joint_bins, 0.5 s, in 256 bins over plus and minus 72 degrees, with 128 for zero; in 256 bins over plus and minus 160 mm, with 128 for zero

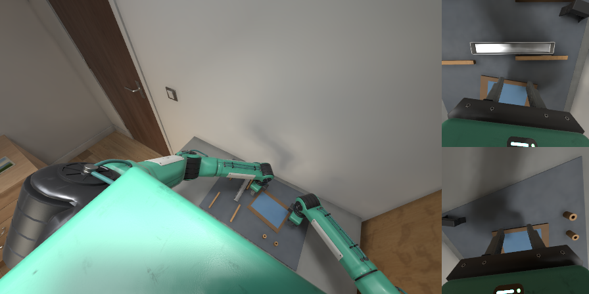R joints 30 22 -62 76 36 -78 -32, 517 -141 67, -1 -4 -100, -98 18 0, 50. L joints 42 15 -77 64 45 -72 -49, 565 84 69, 1 5 -100, 98 -19 0, 50. Torso joints 908. Base. Head 32 50. Camera 122 41 934, 54 34 -77, 53 -85 0

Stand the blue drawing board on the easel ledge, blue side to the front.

115 119 153 128 111 120 114 116 128 128 128 128 128 128 128 116 128 128 128 128 128 128
